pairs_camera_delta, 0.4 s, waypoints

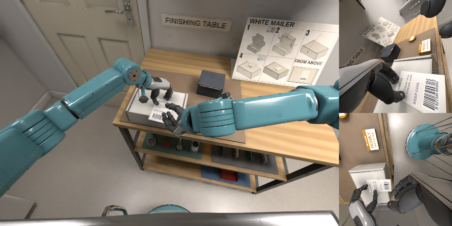R -4 -7 507, -53 -51 68, -5 82 57, 16, tips 15 31 125, 21 63 125, 4 62 126. L -32 -54 662, 1 57 82, -81 48 -33, 32, tips 14 -24 124, 21 -72 126, 4 -70 125. Base. Camera 1408, 0 -58 -81

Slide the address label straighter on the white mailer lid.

R: position x=-1 y=-1 z=+1 rotation rx=+0.0 ry=+0.5 rz=+0.7 grip=+1 thumb thumb_x=+0 thumb_y=-1 thumb_z=+0 index index_x=+0 index_y=+1 index_z=+0 middle middle_x=+0 middle_y=+0 middle_z=+0 | L: position x=-6 y=+25 z=-12 rotation rx=-0.4 ry=+0.0 rz=+0.8 grip=-7 thumb thumb_x=+1 thumb_y=-1 thumb_z=+0 index index_x=+0 index_y=+3 index_z=+0 middle middle_x=+0 middle_y=+0 middle_z=+0 | base forward=+0 left=+1 turn_left=+0.0
